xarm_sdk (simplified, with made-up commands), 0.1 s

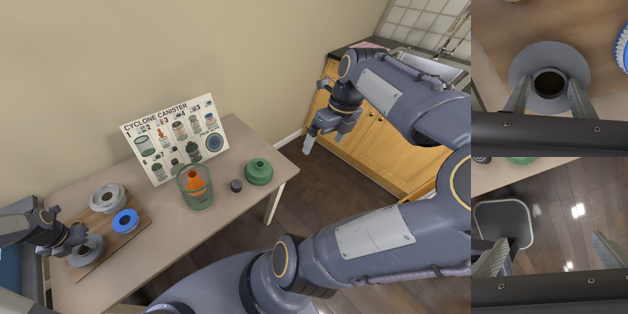R 293 -422 354, 0 0 -100, 0 -100 0, 110. L 416 382 50, 1 0 -100, 0 -100 0, 48. Base. Camera 44 -30 748, 59 -26 -76, -40 -92 0
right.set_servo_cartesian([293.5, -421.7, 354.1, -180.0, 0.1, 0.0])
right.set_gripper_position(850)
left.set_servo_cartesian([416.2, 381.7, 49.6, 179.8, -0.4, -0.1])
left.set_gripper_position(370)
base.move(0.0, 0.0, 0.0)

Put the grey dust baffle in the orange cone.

right.set_servo_cartesian([292.8, -421.7, 354.3, -180.0, 0.1, 0.0])
left.set_servo_cartesian([419.2, 358.6, 83.6, 179.8, -0.3, -0.2])
left.set_gripper_position(309)
